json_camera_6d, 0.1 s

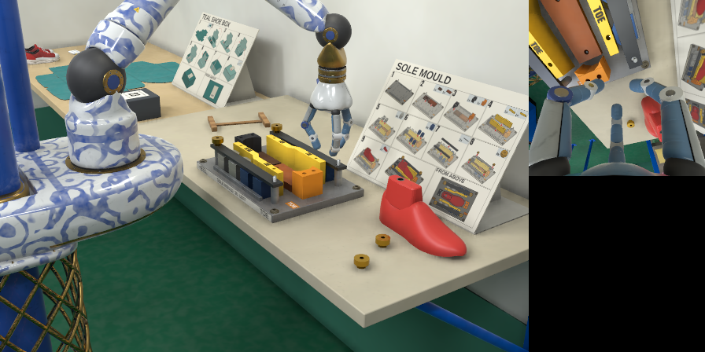R 145 -69 1490, 1 91 41, 94 13 -33, 42, tips 0 -29 147, 25 15 146, -25 14 147. Base. Camera 1487, -1 -92 -40
{"arm": {"position": [0.145, -0.069, 1.490], "rotation": [0.354, -0.384, 0.853, 0.935, 0.135, -0.327], "gripper": 0.042, "thumb": [0.000, -0.029, 0.147], "index": [0.025, 0.015, 0.146], "middle": [-0.025, 0.014, 0.147]}, "base": [0.000, 0.000, 0.000]}

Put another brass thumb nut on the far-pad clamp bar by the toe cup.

{"arm": {"position": [0.169, -0.047, 1.440], "rotation": [0.108, -0.399, 0.911, 0.994, 0.029, -0.105], "gripper": 0.042, "thumb": [0.000, -0.028, 0.146], "index": [0.024, 0.014, 0.146], "middle": [-0.025, 0.014, 0.147]}, "base": [0.000, 0.000, 0.000]}
